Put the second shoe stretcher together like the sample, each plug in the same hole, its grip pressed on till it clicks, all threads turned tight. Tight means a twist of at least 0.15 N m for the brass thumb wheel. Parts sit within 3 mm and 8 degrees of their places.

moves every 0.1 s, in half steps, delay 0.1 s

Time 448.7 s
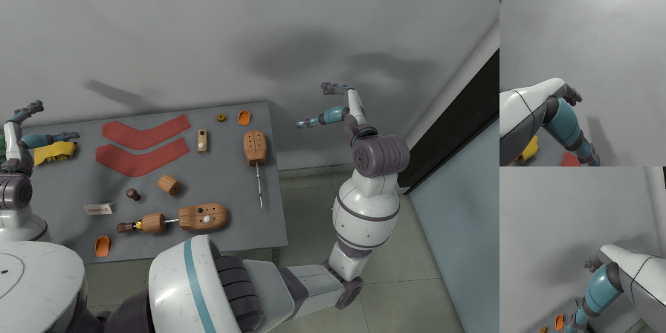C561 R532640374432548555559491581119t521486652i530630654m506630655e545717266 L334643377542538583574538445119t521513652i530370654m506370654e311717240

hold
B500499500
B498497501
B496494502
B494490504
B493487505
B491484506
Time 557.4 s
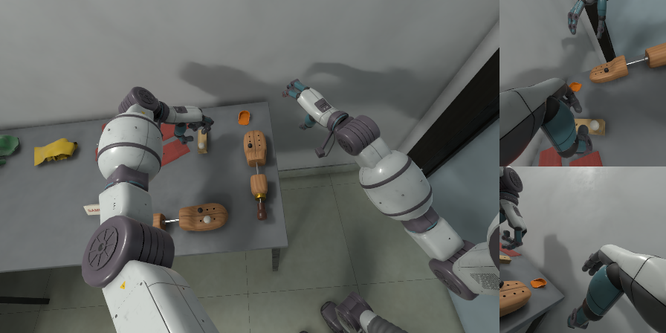C561 R522667395467577555461436566100t521497653i530618655m506618654e620689270 L433688388501600500417500444018t524468633i526415635m508446592e433613271

hold
hold
hold
hold
L503512492
L504526485
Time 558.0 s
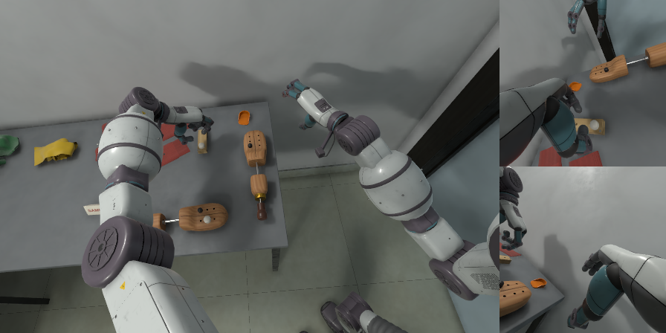C561 R522667395467577555461436566100t521497653i530618655m506618654e620689270 L433688387500600500417500445018t524468633i526415635m508446592e433614270

L503540483
L502542490503500500500t500498500i500502500
L503538494t500495500i500505500
L501528499
L500514500i501505500
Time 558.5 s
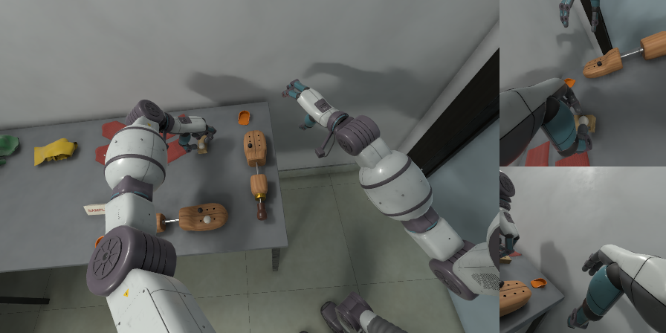C561 R522667395467577555461436566100t521497653i530618655m506618654e620689270 L434698385500600501417501445012t524465633i526419635m508446592e433619268

Lt500498500i501505500
Li501505500
Lt500498500i500505500
Lt500497500i500505500
Lt500497500i500499500
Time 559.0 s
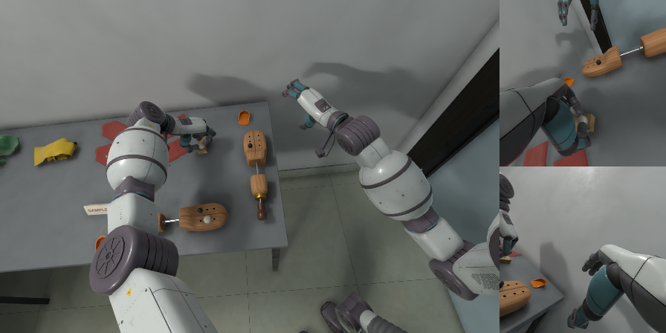C561 R522667395467577555461436566100t521497653i530618655m506618654e620689270 L434698385500600501417501445007t524462634i526424636m508446592e434619268

Lt500500499i500501499
Lt500498498i500504498m500500499
Lt500496497i501507497m500500496
Lt501494498i502508497
L499494499m500500496
L499488499i501508497m500500496
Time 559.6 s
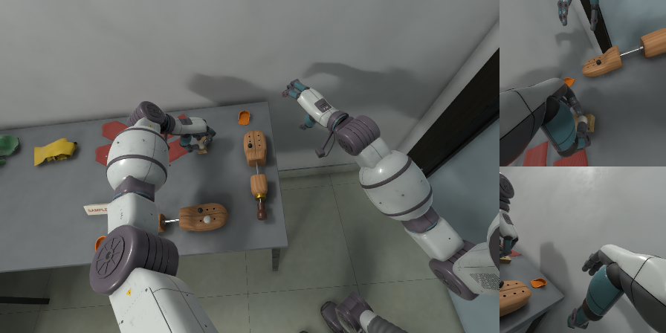C561 R522667395467577555461436566100t521497653i530618655m506618654e620689270 L434699385500600501417501445006t524462633i527425635m508446589e434619268

L499482499t501493497m500500496
L500476500m500500496
L506466500500504500500m500500496
L517456500500508500500
L547450499500514500500m500500496
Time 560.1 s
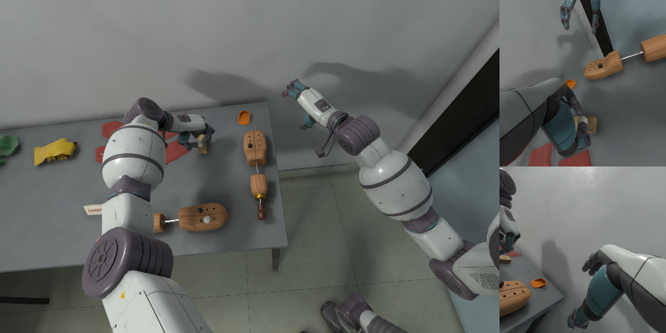C561 R522667395467577555461436566100t521497653i530618655m506618654e620689270 L434693384500600501416500445006t524462634i526425636m509446583e431617267

L572448500500520500500
L591454499499524499500
L599460499499526499500m500498499
L605472499499526499500
L606480497500526500500
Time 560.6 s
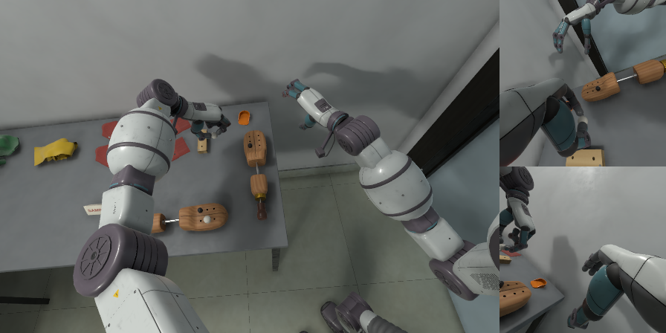C561 R522667395467577555461436566100t521497653i530618655m506618654e620689270 L455681385500600501407500463007t524462634i526425636m509445579e432614269

L608490499500526500500
R500500500 L605500499499526499500
L600518500499526499500
L589534500499524499500
L564540500499518499500
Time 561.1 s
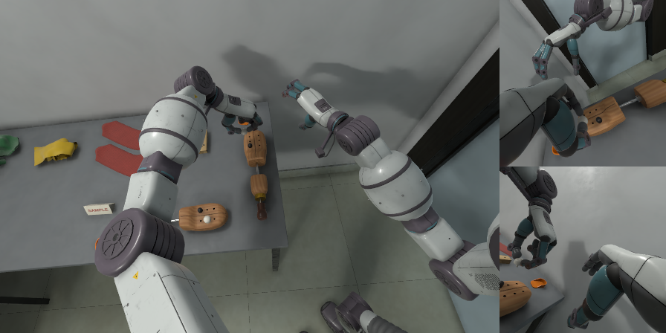C561 R522667395467577555461436566100t521497653i530618655m506618654e620689270 L482681385500600501401500485007t524462634i526425636m509444579e441616277

L534538501500512500500
L513526499500508500500
L504512499
L500502500
hold
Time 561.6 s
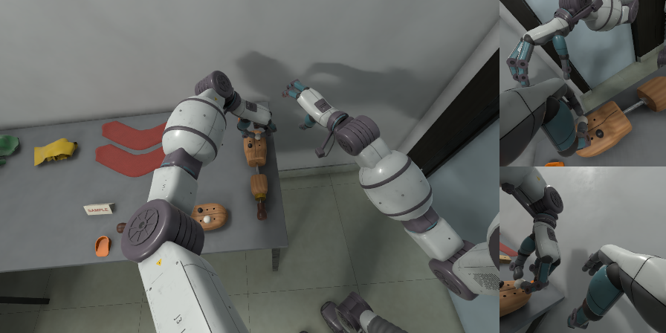C561 R522667395467577555461436566100t521497653i530618655m506618654e620689270 L489688385500600500400500494007t524462634i526425636m509444579e446618279

hold
L501506501494500503500
L503510503490500504500
L504512504486500505500
L503512503486500505500
L503514503e524486522
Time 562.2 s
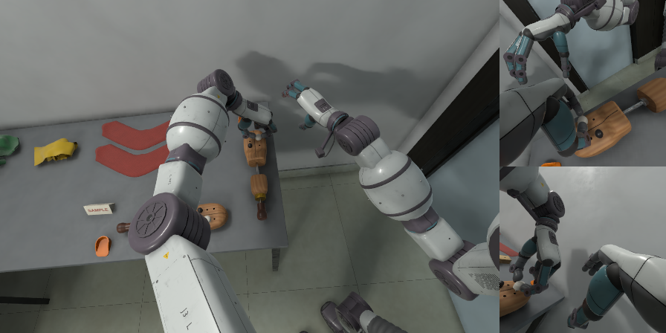C561 R522667395467577555461436566100t521497653i530618655m506618654e620689270 L489690385498600493400497494007t524462634i526425636m509444579e452616284

L501518501e508488511
L500518500
L499516499
L500510500500500500500
hold
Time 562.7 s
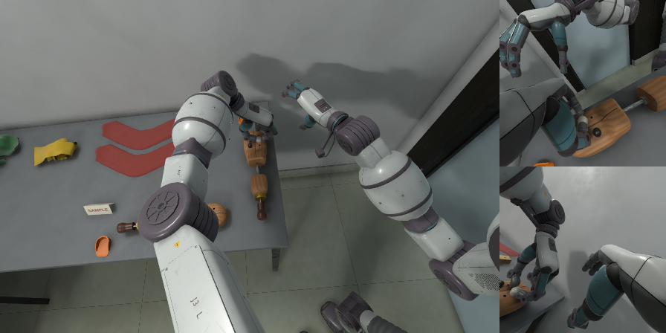C561 R522667395467577555461436566100t521497653i530618655m506618654e620689270 L489694385497600490400497494007t524462634i526425636m509444579e453615286

hold
L497504500
hold
hold
L497502500t500494498i501506498
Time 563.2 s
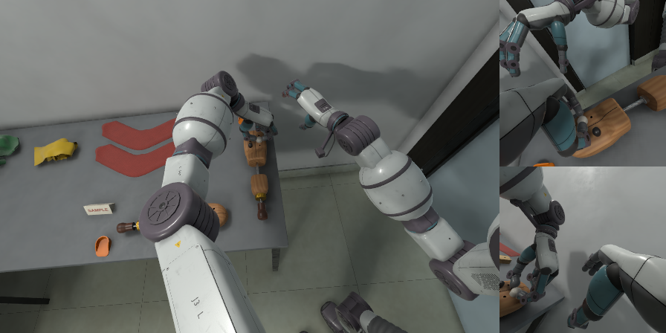C561 R522667395467577555461436566100t521497653i530618655m506618654e620689270 L490694385497599490400496494007t524462633i526425636m509444579e454615286

L497500500t500498499i500502499
L497498500t500501500i500499500
L500492500
L500476500t500501500i500498500
L499458496t500503500i499496500m500501503
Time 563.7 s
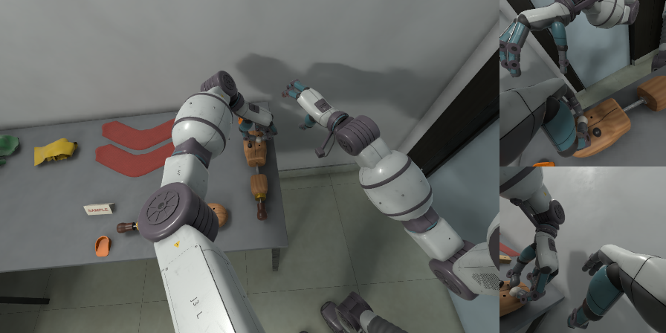C561 R522667395467577555461436566100t521497653i530618655m506618654e620689270 L489693385497599490400496494008t524462633i526425636m509444579e453615286

L492442480509500497500t500506500i499493500m500501507
L486432463517500492500t500501500i500498500m500500507
L475430443523500489500t500502500i500497500m500500508
L473434432529500486500t500504500i499495500m500500506
L473440426531500486500t500508500i499491500m500501506
